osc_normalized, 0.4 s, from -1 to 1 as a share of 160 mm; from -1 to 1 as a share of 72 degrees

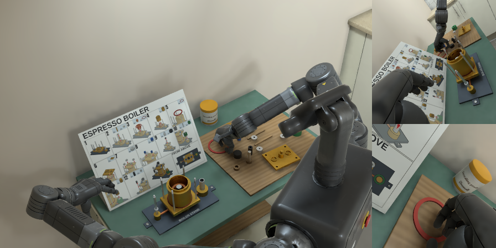R 491 -362 27, 0 0 -100, 89 -45 0, 8, tips 18 30 106, 18 64 108, 6 43 74, -10 40 66, -21 39 60. L 596 193 209, -4 -28 -96, 10 95 -28, 96, tips 15 12 123, 21 -106 124, 4 -106 125, -13 -107 122, -28 -104 102. Base. Camera -147 727 1281, 45 -60 -66, -83 -56 -6

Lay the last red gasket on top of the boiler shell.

[0.000, -0.001, -0.071, 0.000, 0.000, 0.000, 0.84, 0.000, 0.000, 0.000, 0.000, 0.000, 0.000, 0.000, 0.000, 0.000, 0.000, 0.000, 0.000, 0.000, 0.000, 0.000, 0.000, 0.000, 0.000, 0.000, 0.000, 0.000, -1.00, 0.000, 0.000, 0.000, 0.000, 0.000, 0.000, 0.000, 0.000, 0.000, 0.000, 0.000, 0.000, 0.000, 0.000, 0.000, 0.000, 0.000, 0.000]
